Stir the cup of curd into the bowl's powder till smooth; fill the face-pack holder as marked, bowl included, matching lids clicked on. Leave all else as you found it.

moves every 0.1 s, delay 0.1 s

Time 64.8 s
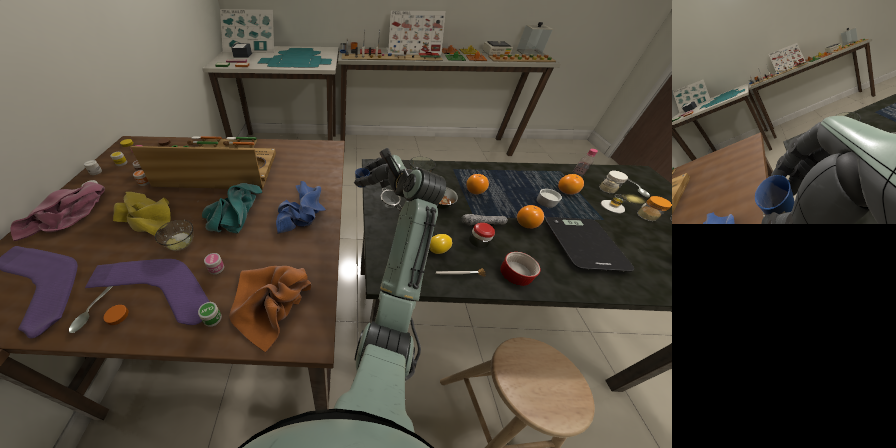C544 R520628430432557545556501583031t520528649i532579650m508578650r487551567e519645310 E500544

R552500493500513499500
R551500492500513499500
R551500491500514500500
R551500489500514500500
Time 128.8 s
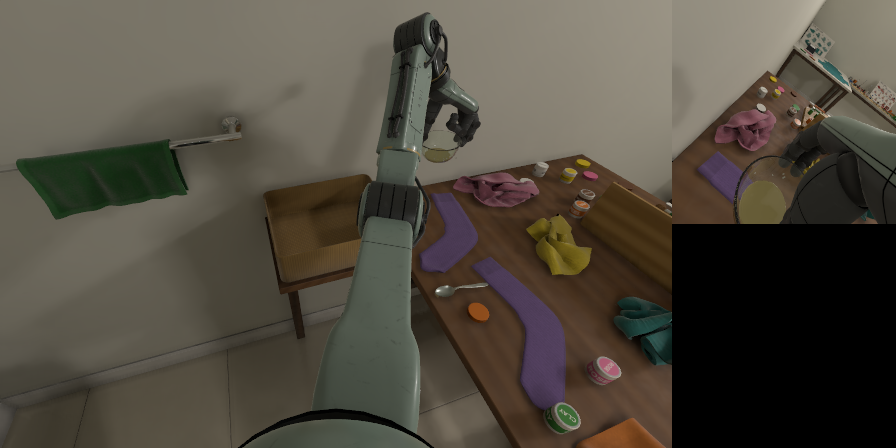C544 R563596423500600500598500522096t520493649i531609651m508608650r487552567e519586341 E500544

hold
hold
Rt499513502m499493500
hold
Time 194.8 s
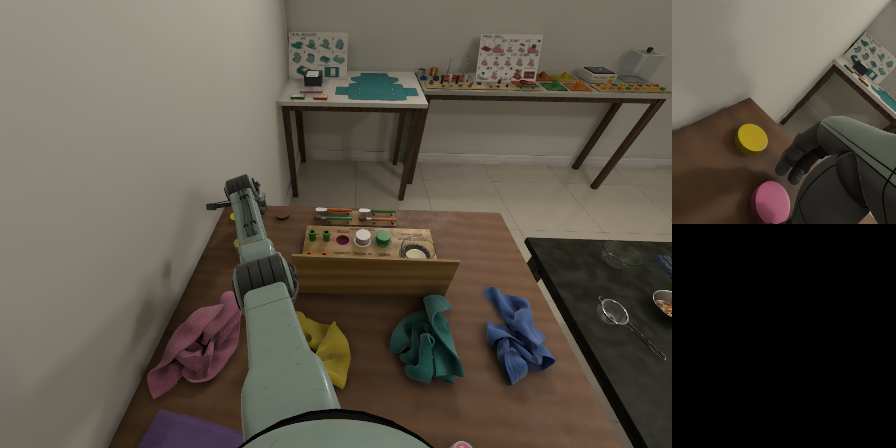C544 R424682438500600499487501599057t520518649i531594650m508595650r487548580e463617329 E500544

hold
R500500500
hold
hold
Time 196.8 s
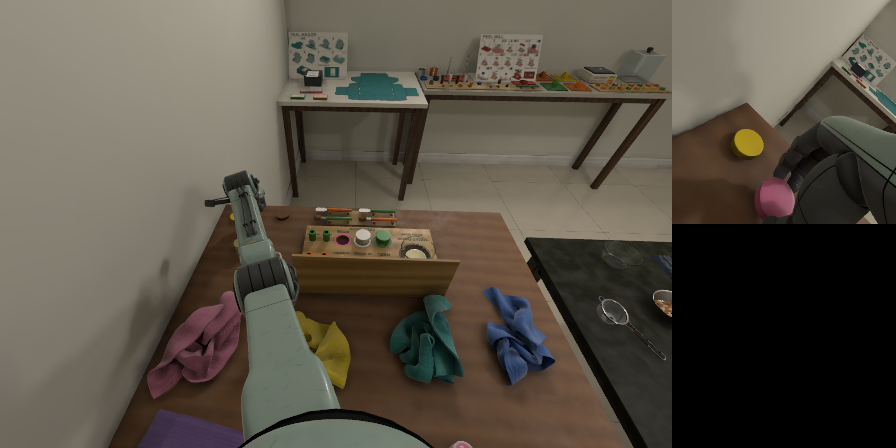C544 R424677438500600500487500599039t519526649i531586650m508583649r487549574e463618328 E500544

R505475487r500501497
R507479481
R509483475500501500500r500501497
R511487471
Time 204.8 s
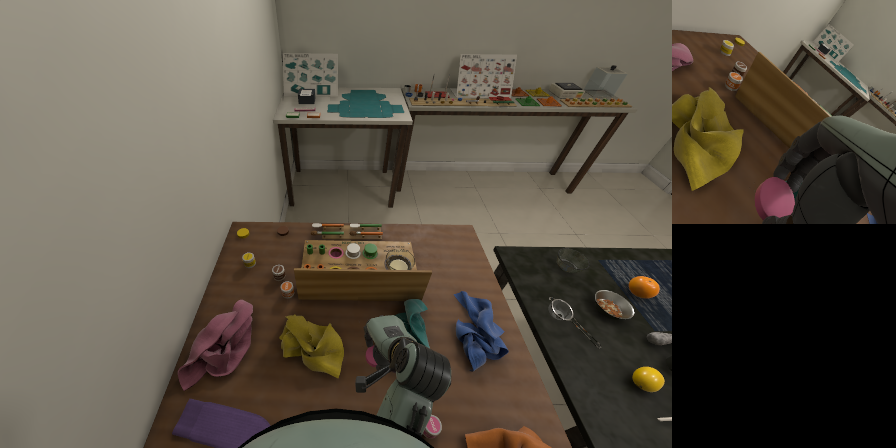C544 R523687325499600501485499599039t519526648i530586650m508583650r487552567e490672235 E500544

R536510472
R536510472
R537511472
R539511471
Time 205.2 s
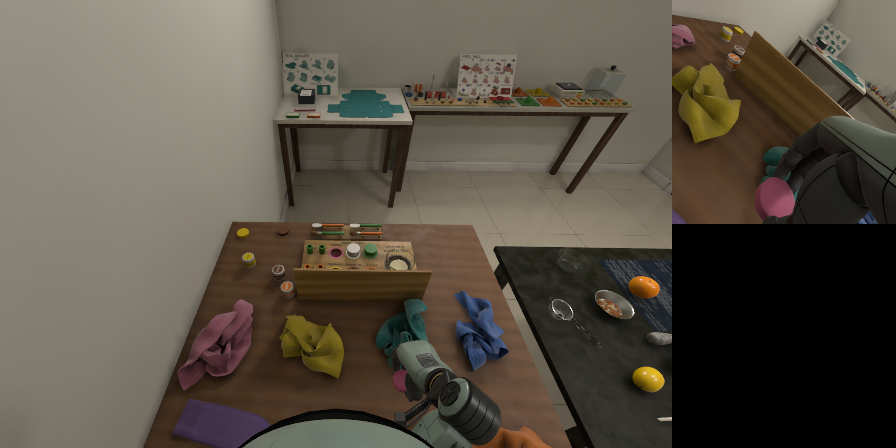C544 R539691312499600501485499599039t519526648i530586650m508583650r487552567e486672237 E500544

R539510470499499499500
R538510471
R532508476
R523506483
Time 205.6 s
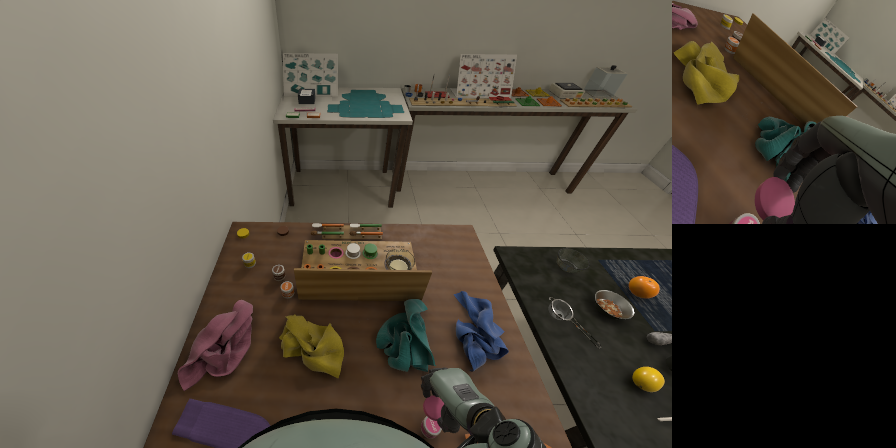C544 R555696299500600501484499599039t519526648i530586650m508583650r487552567e490673242 E500544

R513503491
R505501497
hold
hold
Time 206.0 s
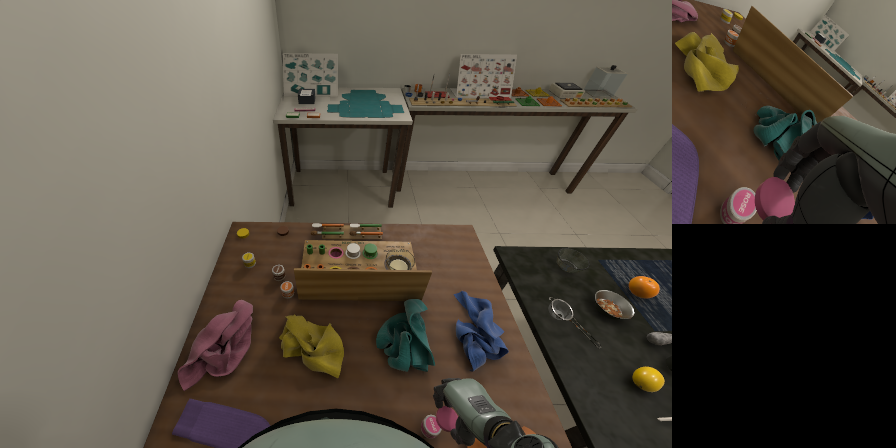C544 R560697295500600500484500599039t519526648i530586650m508583650r487552567e494673243 E500544

hold
hold
hold
R499500500
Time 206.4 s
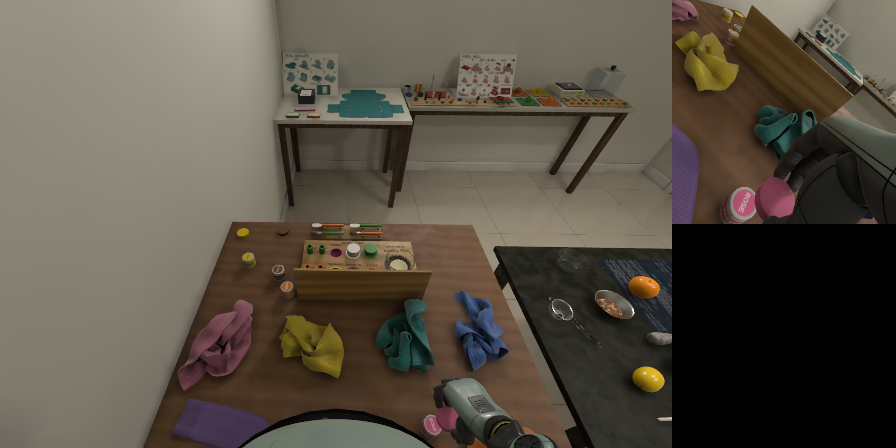C544 R560697296500600500484500599039t519526648i530586650m508583650r487552567e494673244 E500544

hold
hold
R500502500
R496509500
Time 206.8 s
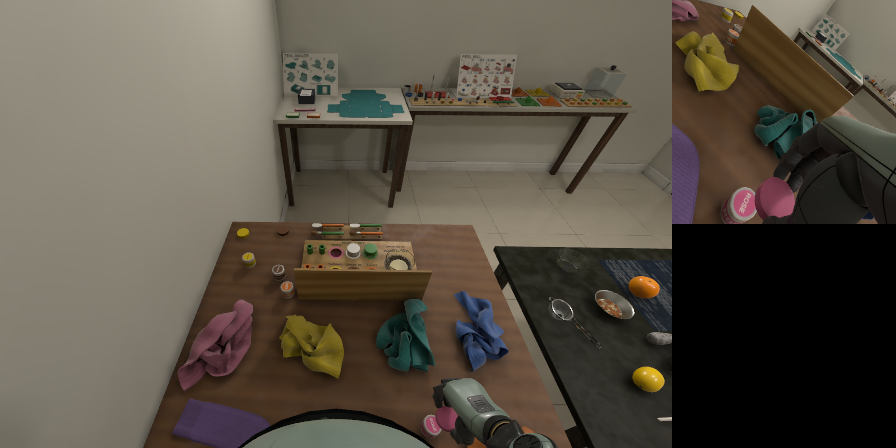C544 R560697296500600500484500599039t519526648i530586650m508583650r487552567e494673243 E500544

R492517500
R490525500
R491529501
R494525501
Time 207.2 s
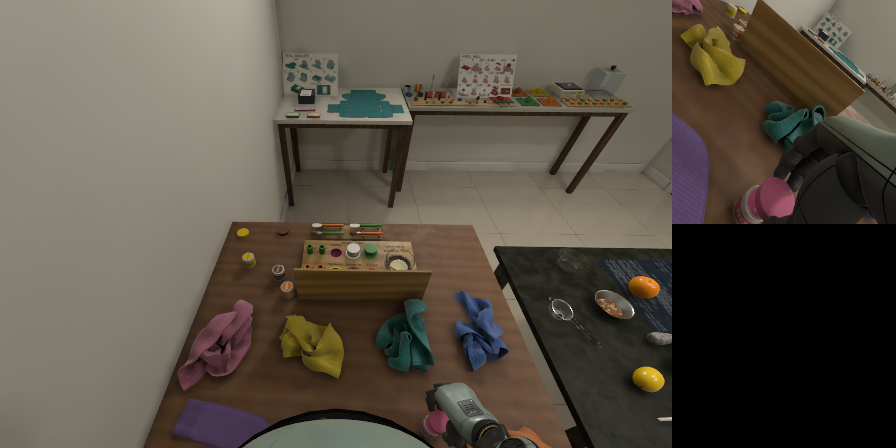C544 R556706296500600500484500599039t519526648i530586650m508583650r487552567e489673242 E500544

R498517500
R499508500
R500502500
hold
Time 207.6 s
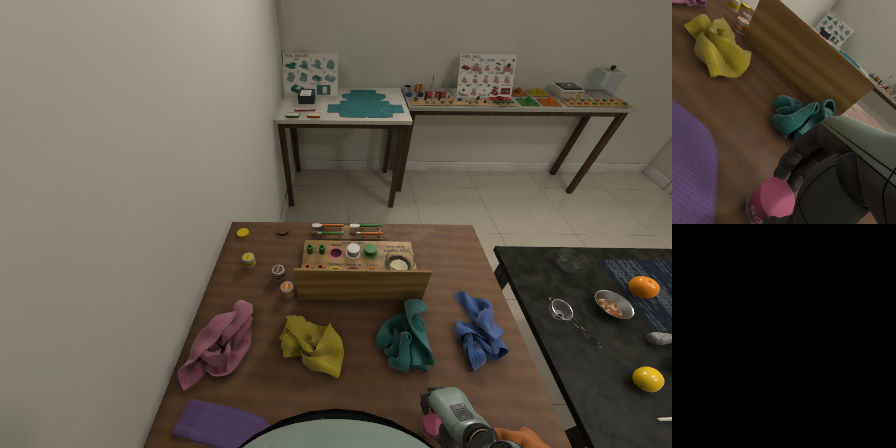C544 R555712296500600500484500599039t519526648i530586650m508583650r487552567e485672241 E500544

hold
Rt501520495i499488497m500491497
Rt500507499i500496499m500497499
Rt500499500i500501500m500501500
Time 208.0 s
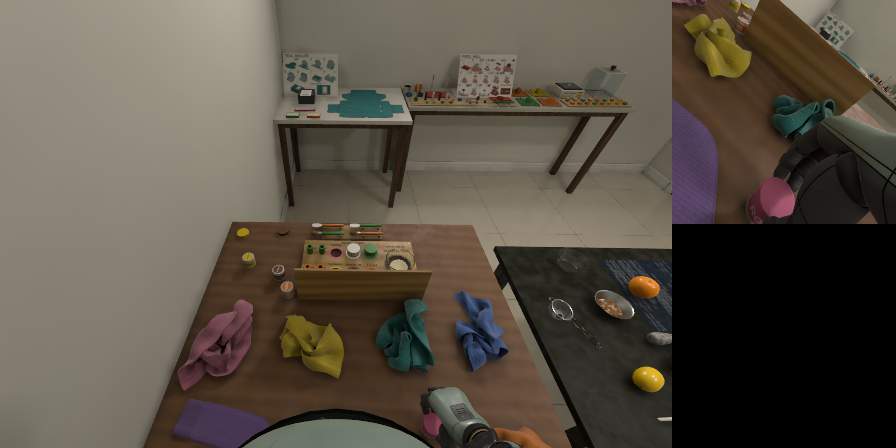C544 R555712296500600500484500599040t519525648i530585650m508583650r487552567e485672241 E500544

hold
Ri500501500m500501500
Rt501500500i500501500m500501500
Rt500498500i500503500m500503500
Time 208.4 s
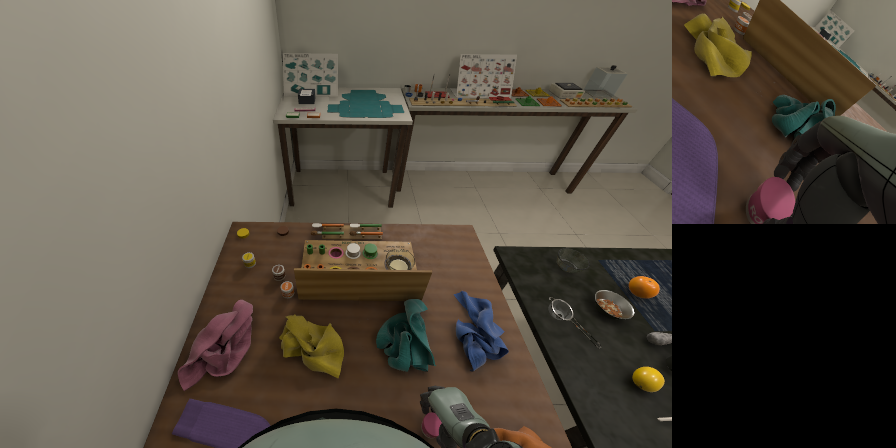C544 R555712296500600500484500599044t519523649i530587650m508585650r487552567e485672241 E500544

Rt500494500i500507500m500509500r500498504
Rt500493500i500507500m500509500r500497507
Rt501496500i500504500r500497508
Rm500502500r500499507
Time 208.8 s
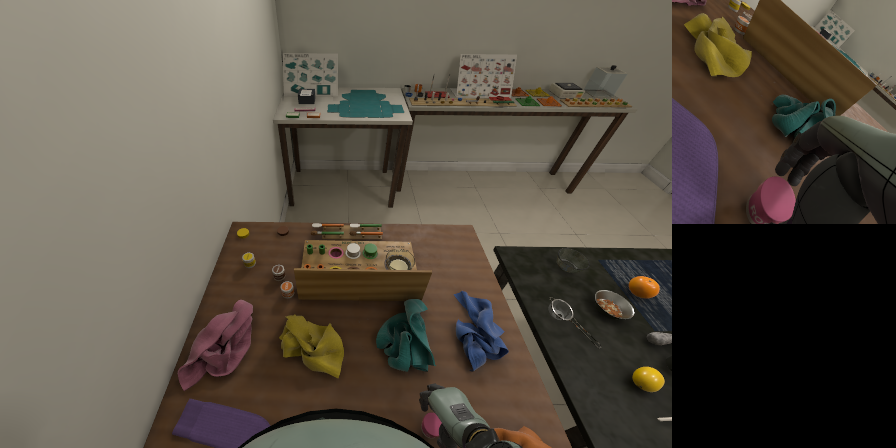C544 R555712296500600500484500599057t519518649i530594650m508594650r487549572e485672241 E500544

Rt500501500r500499505
R500499500r500500504
R499492501
R499486500
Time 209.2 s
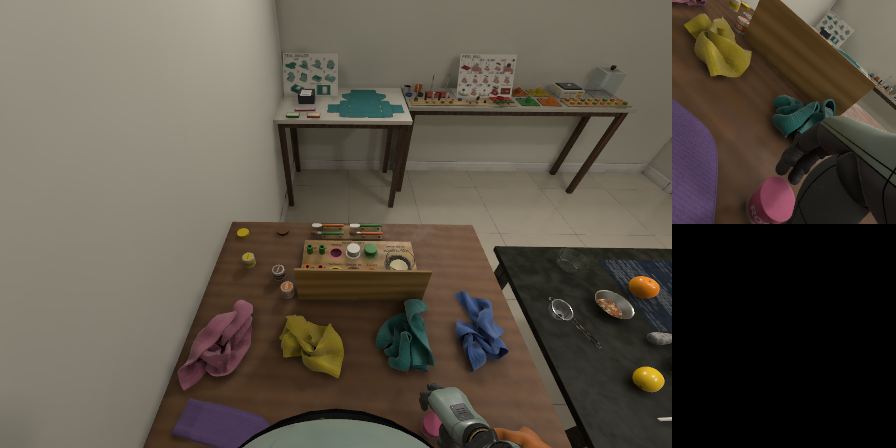C544 R555712296500600500484500599058t519518649i530595650m508595650r487548579e485672241 E500544

R500488494
R502493486
R503498479
R504502477
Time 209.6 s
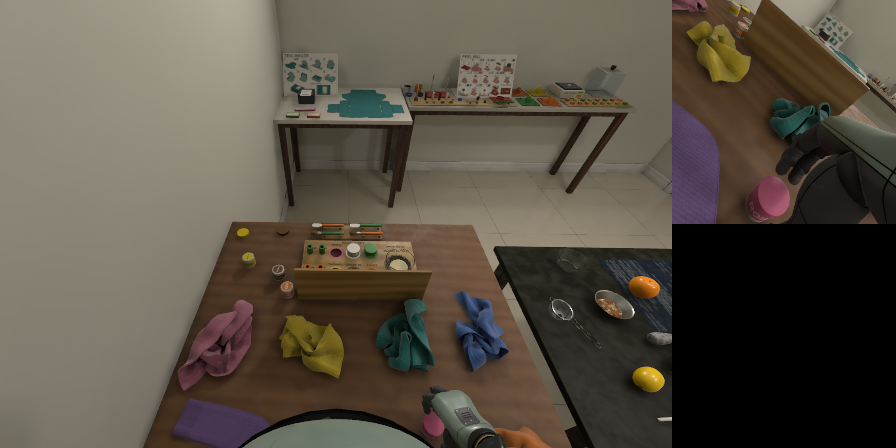C544 R556707292500600500484500599057t519518649i530595650m508595650r487549580e485672241 E500544

R502508485
R501513495
R500515500
R500521500
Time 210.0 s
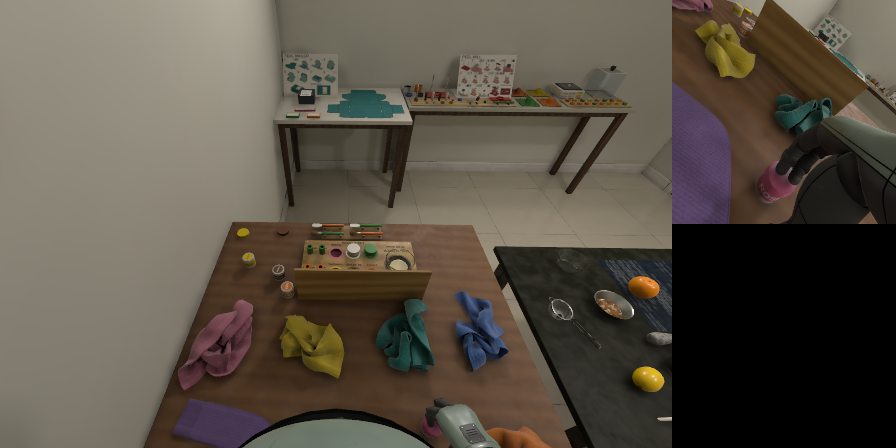C544 R557710287500600502484498599057t519518649i531594650m508594649r487549580e484672242 E500544

R500525499i500500501
R500527499
R500520499i500501502
R502501502499500500500m500503502
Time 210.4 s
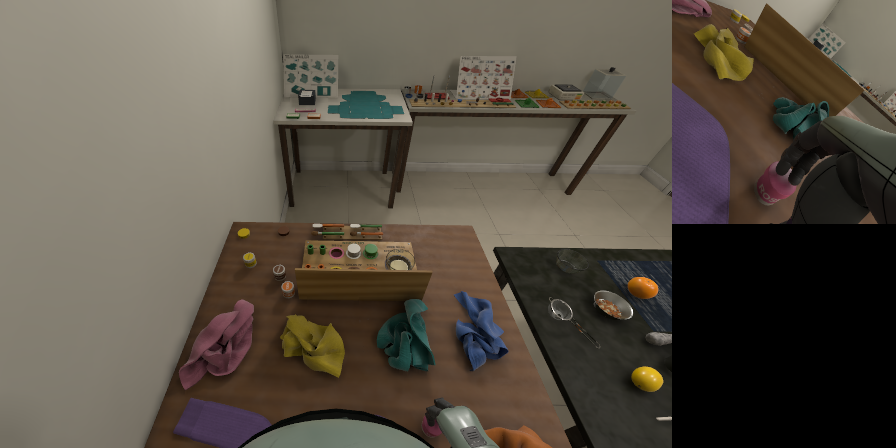C544 R558711288500600507484493598056t519518649i531594649m508593648r487549580e485672244 E500544

Ri500501502
hold
Ri500501500m500501500
hold
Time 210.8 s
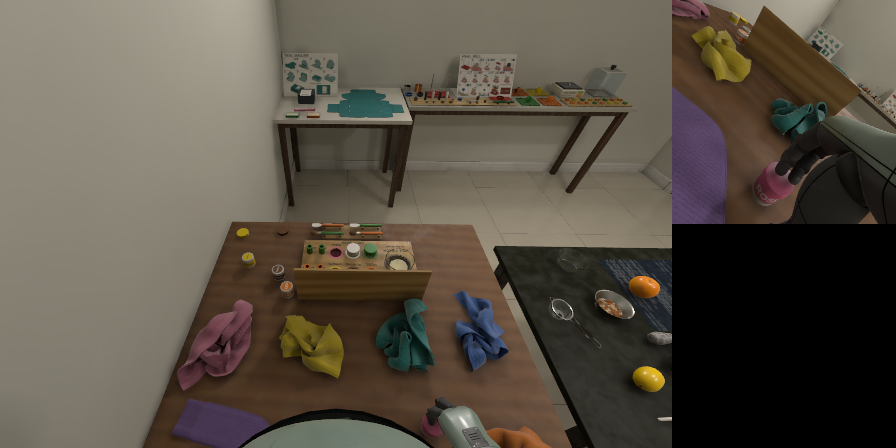C544 R557710288499600508484492598058t519518649i530595651m508595650r487549580e484672243 E500544

R500501501
hold
R499499500496500499500m500499500
R497494499492501499500
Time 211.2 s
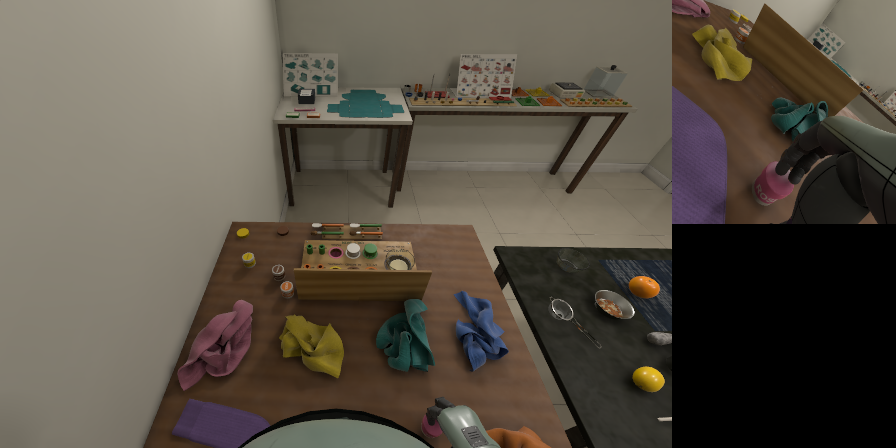C544 R557710287499600506484494599058t519518649i531595650m508595650r487549580e484672242 E500544

R496492504493501499500
R497494514497500500500
R497498521
R497501523
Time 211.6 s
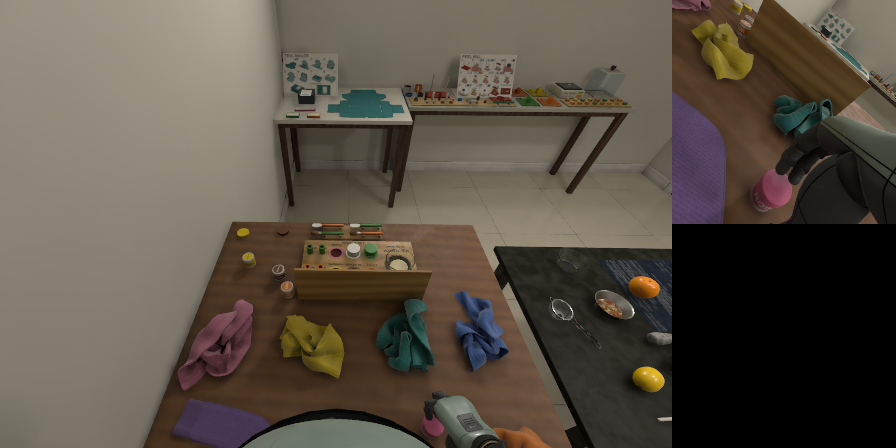C544 R556707291500600498484502599057t519518649i531595650m508594650r487549580e485672242 E500544

R497506517500500500500
R498513508
R499515501
R500513499
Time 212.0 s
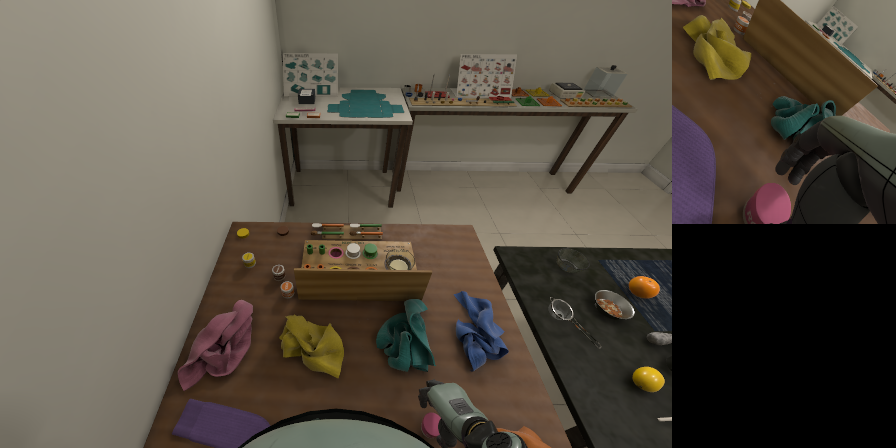C544 R555711297500600497484503599057t519518649i531595650m508594650r487549580e486672241 E500544

R500508500
hold
R500501500
hold
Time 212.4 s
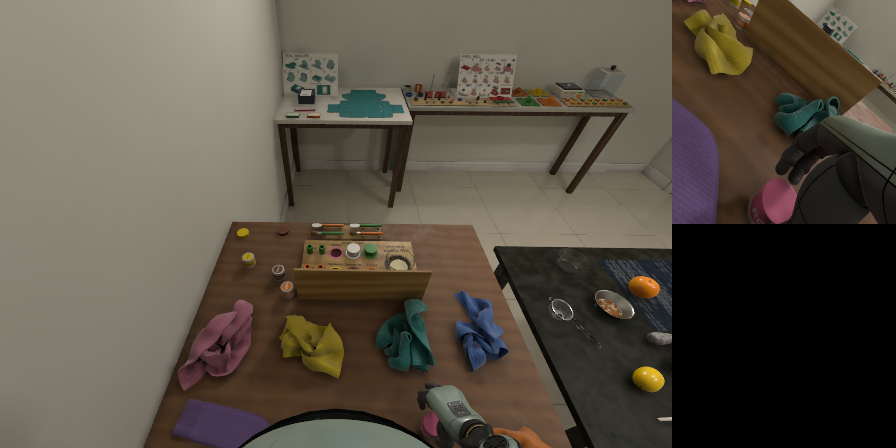C544 R555714297500600498484502599057t519518649i531595650m508594650r487549580e485672240 E500544

hold
Rt500503500i500496500m500497500
Rt500505500i500495500m500495500
Ri500494500m500495500
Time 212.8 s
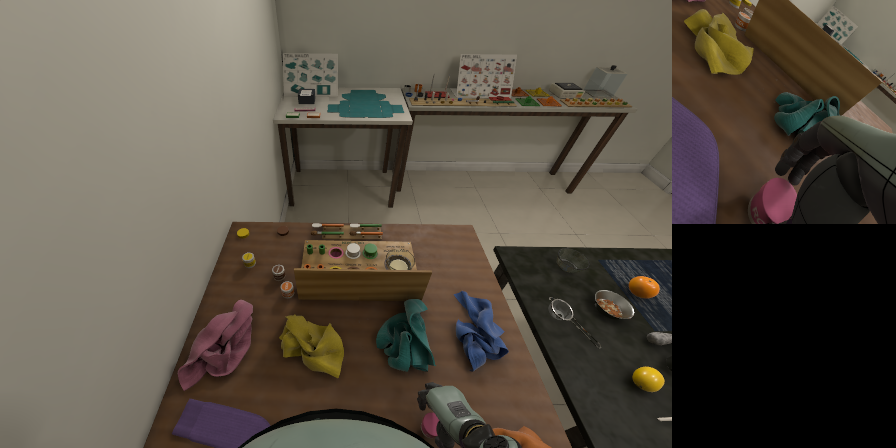C544 R555714297500600498485502599055t519519649i531593650m508593650r487549580e485672240 E500544

Rt500504500i500494500m500495500
Rt500504500i500494500m500495500
Rt500504500i500494500m500495500
Rt500499500i500499499m500495500
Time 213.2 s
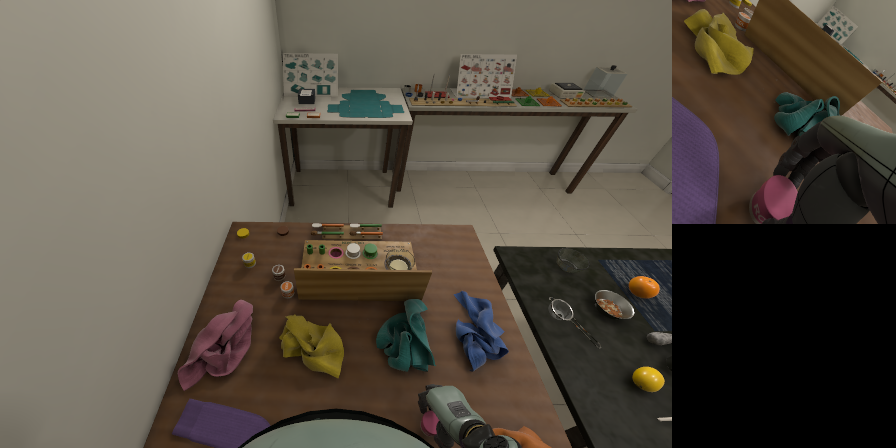C544 R555714297500600498484502599044t519523649i531586651m508586650r487549580e485672240 E500544

Rm500495500
Rt501506499i500495499m500499499
Rt501518497i499490499m500496498r500500497
Rt502528494i499486498m500491497r500500496
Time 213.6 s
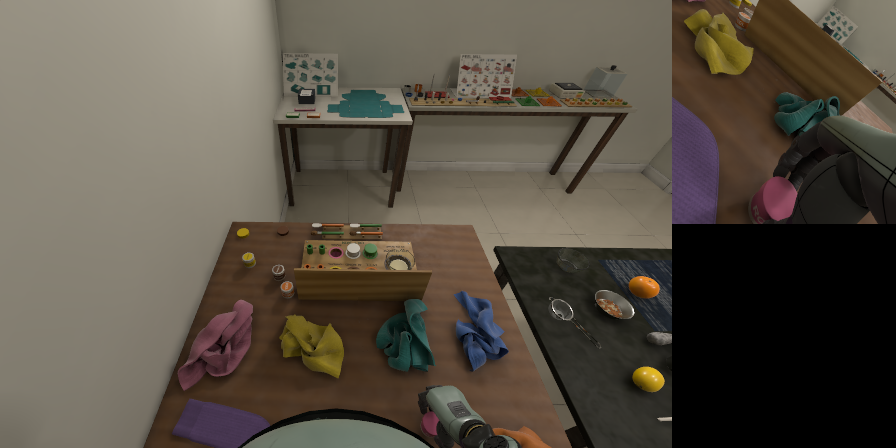C544 R555714297500600498484502599042t519523649i531585650m508584650r487549579e485672240 E500544

Rt502529493i498485496m500489496
R500498500t503528493i498484496m499488496r500500497
R500494500r500500497
R500489500i498484496r500500497
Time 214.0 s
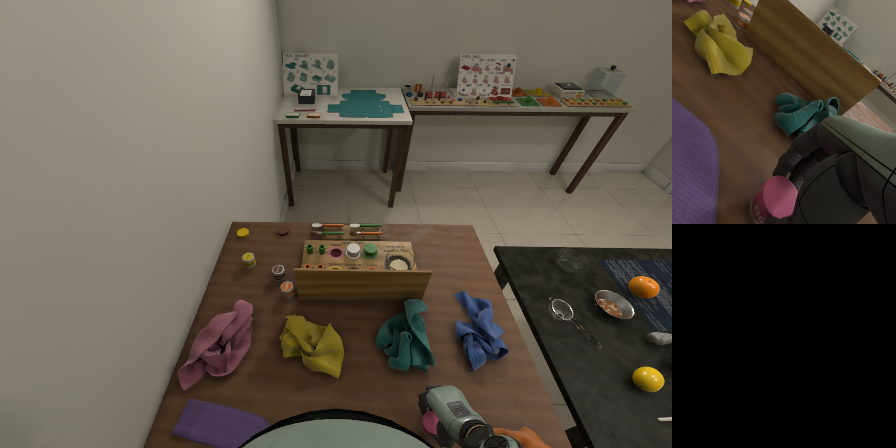C544 R555714297500600498484502599039t518525649i531584650m508583649r487549575e485672240 E500544

R500485500r500501497
R500484500r500501497
R500487500
R500491500t504528493r500501497
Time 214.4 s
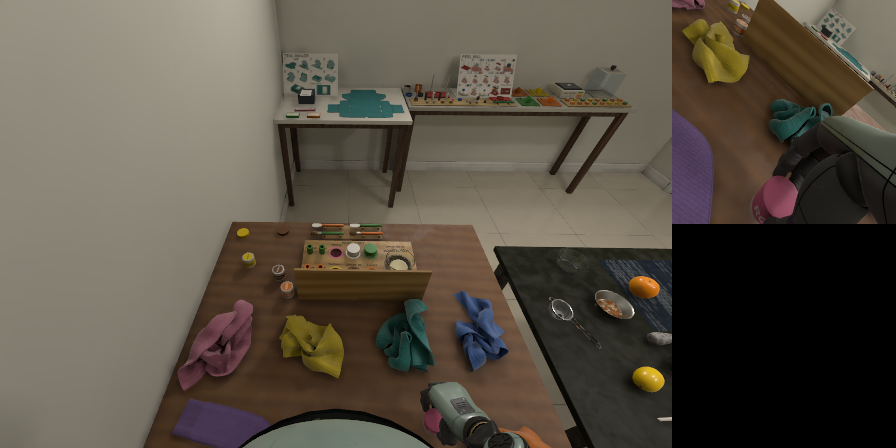C544 R555707297500600498484502599039t518525649i531584650m507583649r487550571e486672241 E500544

hold
hold
Rr500501498
hold
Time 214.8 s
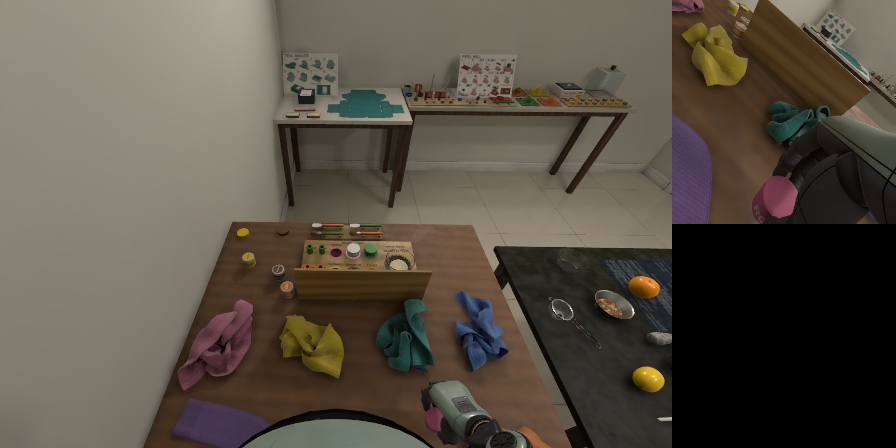C544 R555706297500600498484502599039t519525649i531584650m507583649r487551568e487673241 E500544

R499496503
R498489507
R496484516
R493484529
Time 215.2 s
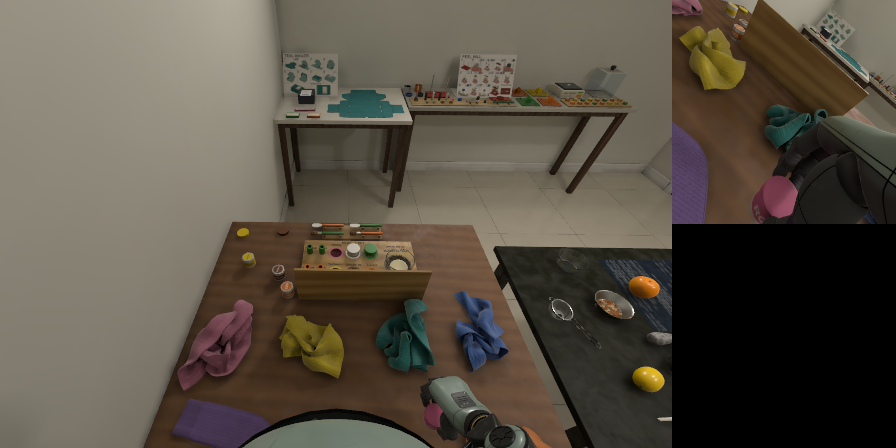C544 R554702299500600498485502599039t519525649i531584650m507583649r487551567e488673241 E500544

R490484539
R489483544
R488482546501500500500
R488481547
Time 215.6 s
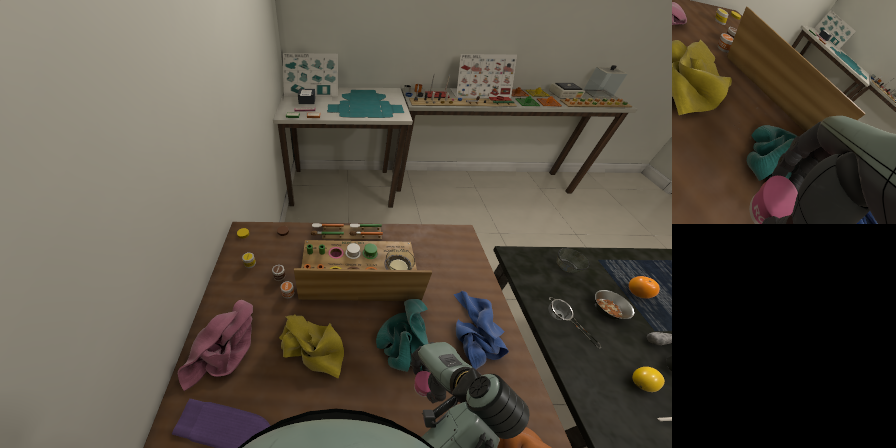C544 R550695317500600497484503599039t519525649i531584650m507583649r487551567e495673243 E500544

R488481546502500500500
R488482546
R488482547502501500500
R488481547
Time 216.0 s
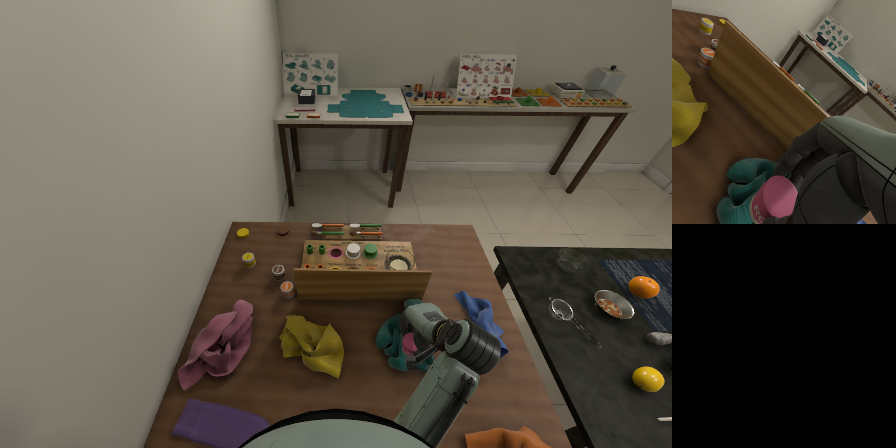C544 R544687337500600498484502599039t519525649i531584650m507583649r487551567e503672252 E500544

R487481546502502500500
R487481546503502500500
R487481545504502500500
R487481545504503500500
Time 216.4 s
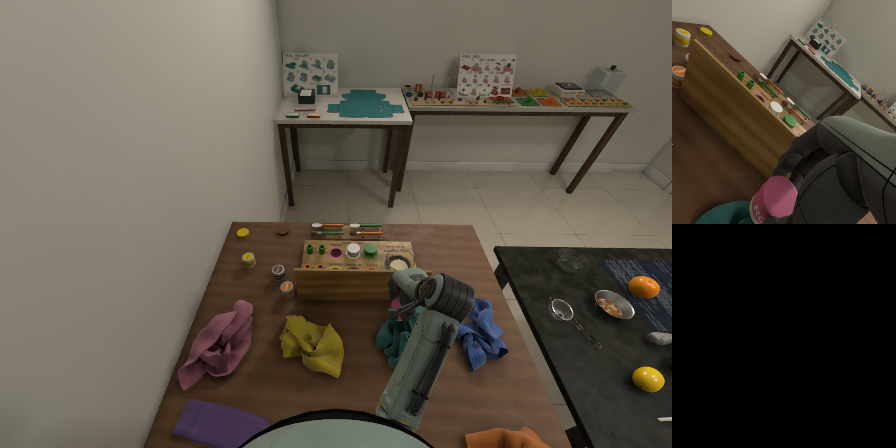C544 R538679358501600500487500599039t519525649i531584650m507583649r487551567e509670266 E500544

R486481544505505500500
R485480544506506499500
R483483544507507499500
R481488544507509500500
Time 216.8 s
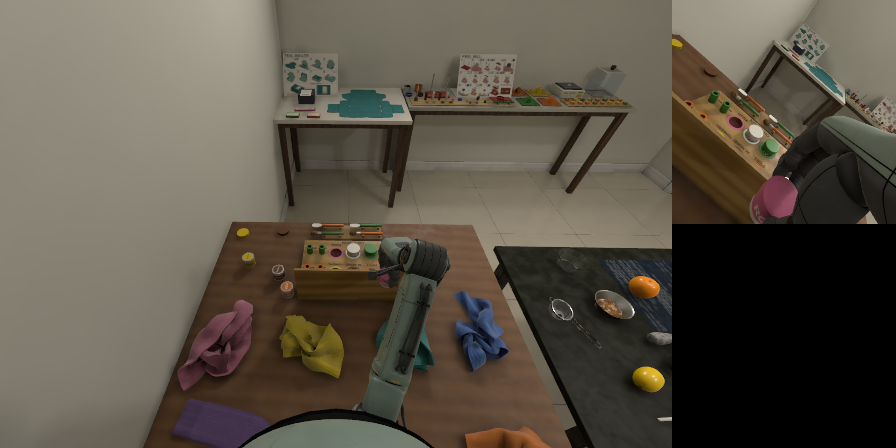C544 R532670378502600507494493600039t519525649i531584650m507583649r487551567e511666279 E500544

R480496543506510500500
R479507543504509500500i498483496m501490497
R478516543501508500500
R478521542499507500500
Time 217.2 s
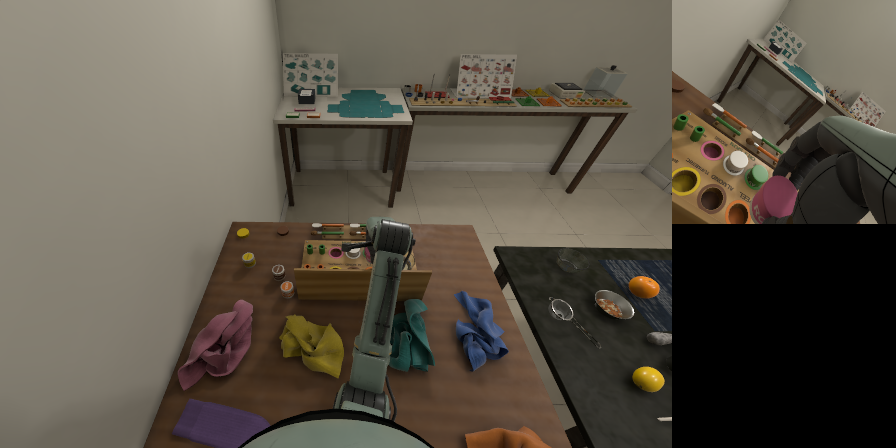C544 R523670398503599512508488599039t519525649i531584650m508583649r487551567e507662288 E500544

R479524540499506501500
R480526539498506501500
R481527537497506501500
R481528535497505501500
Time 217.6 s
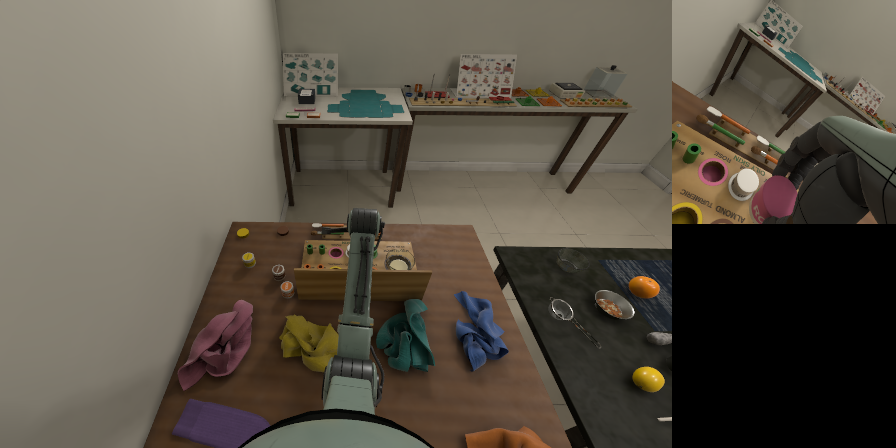C544 R513681416502600507518492598039t519525649i531584650m509583650r487551567e502657299 E500544

R482528533497504501500
R485525530498504500500
R487522526498503500500
R490518519498502501500
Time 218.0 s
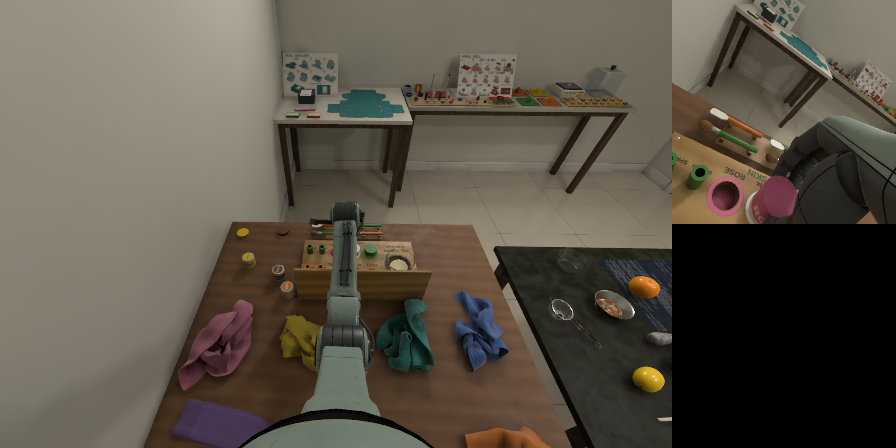C544 R505693430501600502524498597039t519525649i531584650m509583650r487551567e499647311 E500544

R493512513499502501500
R497507507
hold
hold
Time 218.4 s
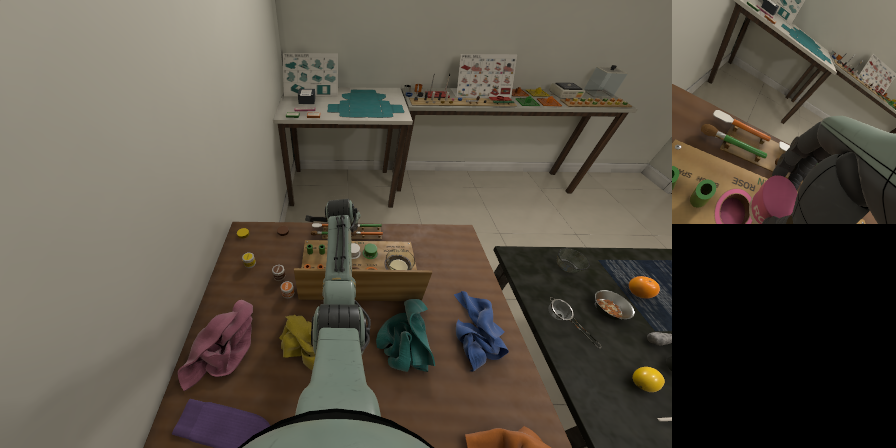C544 R502697435500600500526500597039t519525649i531584650m509583650r487551567e497641318 E500544

hold
Rt505528493i497483495
R500501500
R495506500500500501500
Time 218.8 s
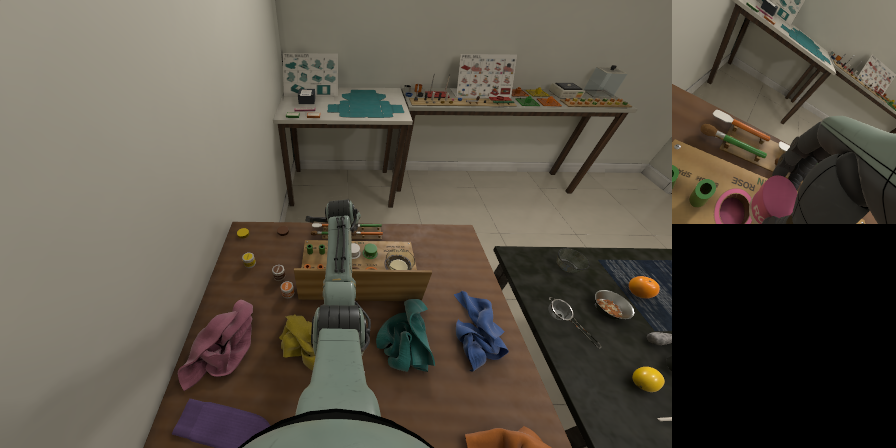C544 R502697435500600500526500597039t520525649i531584650m509583649r487551567e497641318 E500544

R490513501500500502500
R488519501500500502500
R489521501501500502500
R494519501
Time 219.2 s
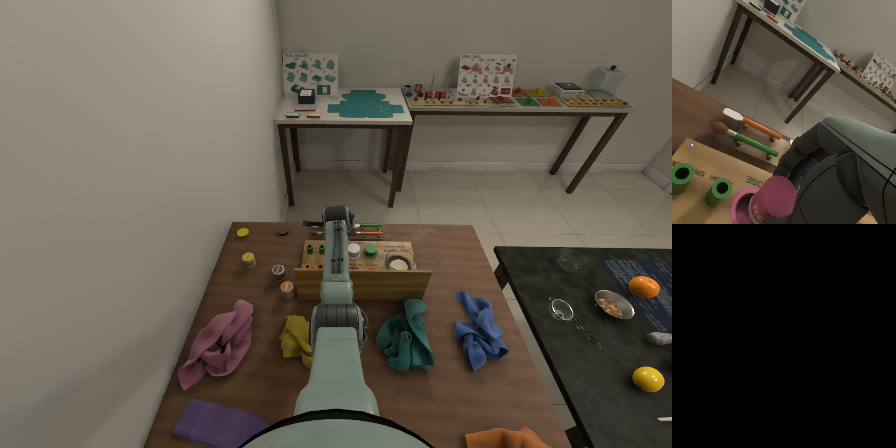C544 R498704435497600500526501597039t521525649i530584650m509583649r487551567e496640319 E500544

R498516500
R500513500
R500511500
R500506500t502528493
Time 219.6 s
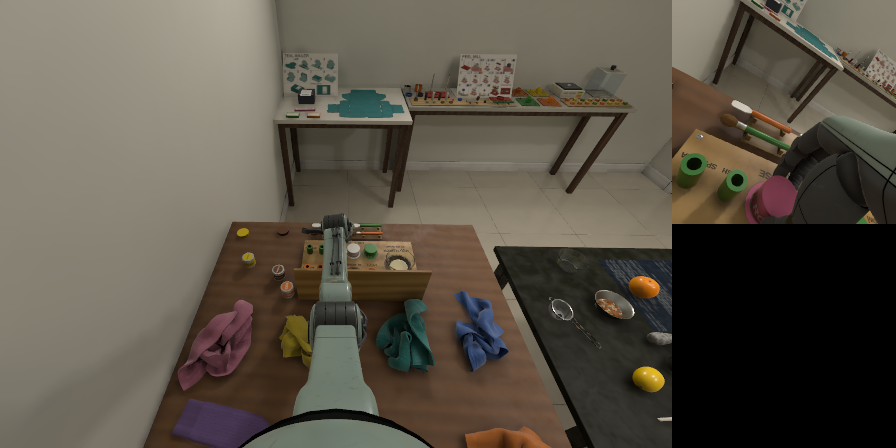C544 R497711435497600501526500597039t521525649i530584650m509583649r487551567e495640320 E500544

hold
hold
hold
Rt501516497i499490498m499495499
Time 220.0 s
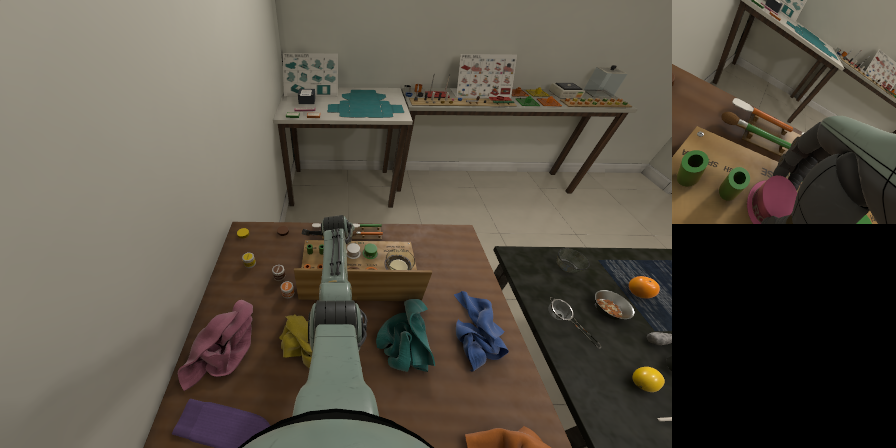C544 R497712435497600501526500597039t520525649i530584650m509583649r487551567e495639320 E500544

Rt500501500i500499500m500499500
Rt500499500i500501500m500501500
hold
Rt501500500i500501500m500501500
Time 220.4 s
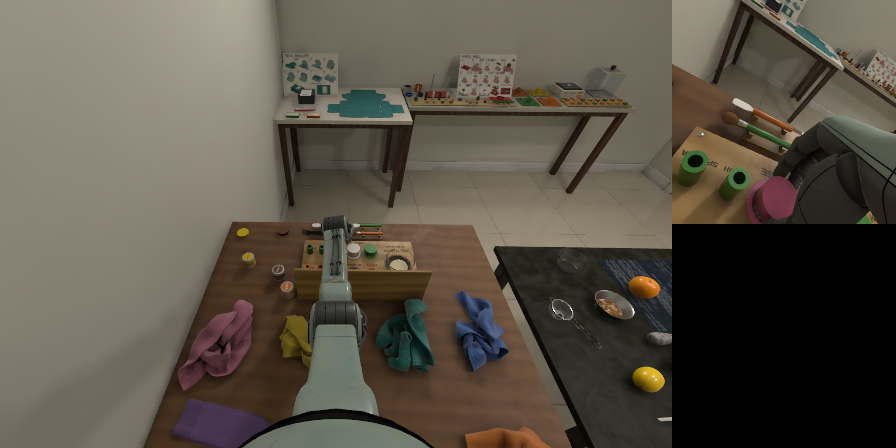C544 R497712435497600501526500597043t520523649i531586650m508584650r487551567e495639320 E500544

Ri500501500m500501500
Rt500496500i500504500m500505500
Rt500494500i500508500m500509500r500498505
Rt500495500i500506500r500498506
